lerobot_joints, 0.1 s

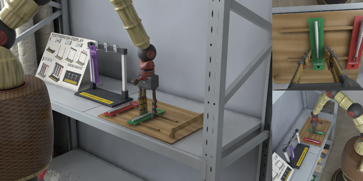R joints 12 46 15 92 0 25 -23, 629 -123 34, 2 -1 -100, -21 98 -1, 49. Torso joints 255. Base. Camera -355 -1475 707, 53 78 -32, 82 -57 -2
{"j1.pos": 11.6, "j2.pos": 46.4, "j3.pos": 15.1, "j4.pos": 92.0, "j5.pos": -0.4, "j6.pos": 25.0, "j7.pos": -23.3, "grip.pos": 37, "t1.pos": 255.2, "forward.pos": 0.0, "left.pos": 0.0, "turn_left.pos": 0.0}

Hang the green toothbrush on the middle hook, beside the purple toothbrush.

{"j1.pos": 11.5, "j2.pos": 41.3, "j3.pos": 15.2, "j4.pos": 95.6, "j5.pos": 0.4, "j6.pos": 24.9, "j7.pos": -24.0, "grip.pos": 35, "t1.pos": 255.3, "forward.pos": 0.1, "left.pos": 0.0, "turn_left.pos": 0.0}
